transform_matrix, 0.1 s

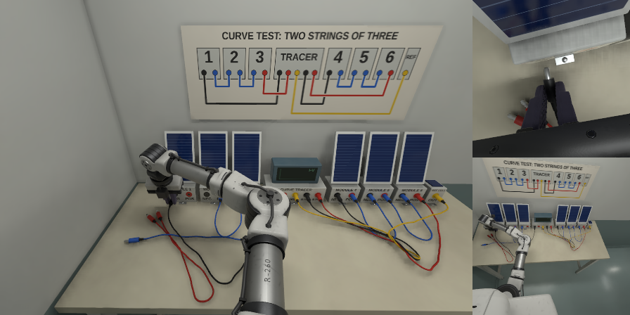R 846 240 48, 26 0 -97, -1 -100 -1, 14. Base. Head 0 30. Camera 260 0 568, 87 0 -50, 0 -100 0
matrix: 0.966 -0.009 0.259 0.846 -0.010 -1.000 0.004 0.240 0.258 -0.007 -0.966 0.048; gripper: 0.014
base: 0.000 0.000 0.000
head: 0.000 0.523

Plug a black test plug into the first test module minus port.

matrix: 0.966 -0.007 0.258 0.847 -0.009 -1.000 0.005 0.240 0.258 -0.007 -0.966 0.048; gripper: 0.000
head: 0.002 0.524
